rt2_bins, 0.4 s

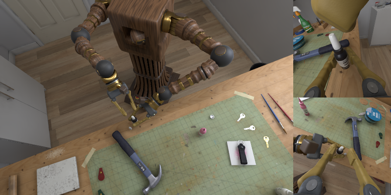R 583 200 162, 41 59 -69, 82 -58 0, 32. L 605 216 66, 83 -47 -31, -49 -87 0, 21. Camera 754 441 861, -33 -25 -91, -41 91 -10

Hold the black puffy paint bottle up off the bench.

0 138 142 99 128 128 128 173 128 128 128 128 128 128 217
